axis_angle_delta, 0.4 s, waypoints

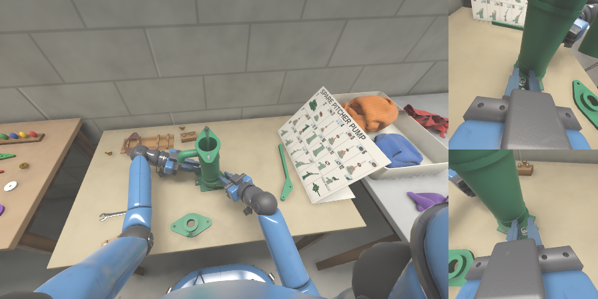R 479 -52 76, 75 47 -47, 53 -85 0, 19. L 541 59 78, -14 -93 -34, -99 15 0, 19. Base. Camera 107 -9 716, 63 -7 -78, -11 -99 0

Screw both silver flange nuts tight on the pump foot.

right position: 0.1 0.0 0.0; rotation: 0.00 0.01 1.00 26.2
left position: -0.2 -0.1 -0.1; rotation: 0.00 0.00 1.00 26.7
base: 0.0 0.0 0.0
